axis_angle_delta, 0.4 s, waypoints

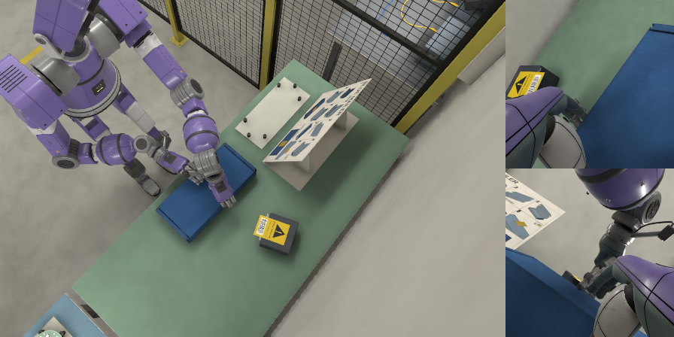R 478 -1 63, 70 8 -71, 70 7 71, 82, tips 15 -3 124, 21 94 126, 4 93 126, -12 94 122. L 594 4 74, -21 19 -96, -90 35 27, 82, tips 15 1 124, 20 -98 125, 4 -95 125, -13 -95 122. Base. Camera 901 -226 1349, -20 28 -94, 78 62 2

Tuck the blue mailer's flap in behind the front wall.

right position: 1.9 -0.2 -0.5; rotation: -0.23 -0.97 0.00 1.1; gripper: 6.9; thumb: -0.1 0.7 0.2; middle: 0.0 0.1 0.0; ring: 0.0 0.0 0.0
left position: -0.2 0.0 -0.1; rotation: 0.11 0.87 -0.49 0.4; gripper: 6.8; thumb: 0.0 0.0 0.0; index: 0.1 0.8 0.1; middle: 0.0 0.0 0.0; ring: 0.0 0.0 0.0
base: 0.0 0.0 0.0
